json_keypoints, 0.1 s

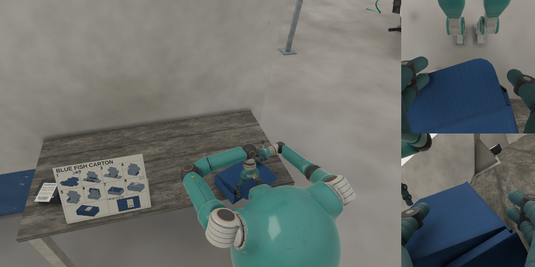R 504 -146 98, -9 100 1, 87 8 -48, 98, tips 0 -58 145, 12 57 147, -12 57 146. L 278 -37 133, -36 2 -93, 8 100 -1, 99, tips 0 59 145, 12 -57 147, -12 -58 147. Base. Camera -324 462 1236, 68 -26 -69, -34 -94 2
{"right": {"points": [514.4, -265.6, 97.2, 452.4, -150.9, 126.7, 555.5, -141.3, 70.3], "thumb": [0.0, -58.1, 145.3], "index": [11.5, 57.0, 146.6], "middle": [-11.5, 56.9, 146.4]}, "left": {"points": [321.6, -39.7, 244.5, 282.6, 22.2, 132.3, 273.2, -96.4, 133.2], "thumb": [0.0, 58.5, 145.4], "index": [11.5, -57.1, 146.9], "middle": [-11.5, -58.0, 146.5]}, "base": [0.0, 0.0, 0.000]}

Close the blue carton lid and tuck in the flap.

{"right": {"points": [523.3, -267.1, 96.3, 448.5, -159.5, 123.5, 552.9, -139.0, 71.2], "thumb": [0.0, -58.9, 145.2], "index": [11.5, 57.3, 146.5], "middle": [-11.5, 57.4, 146.2]}, "left": {"points": [315.4, -41.5, 258.8, 274.2, 19.4, 146.5, 269.1, -100.4, 147.5], "thumb": [0.0, 59.3, 145.5], "index": [11.5, -57.5, 146.9], "middle": [-11.5, -58.0, 146.4]}, "base": [0.0, 0.1, 0.000]}
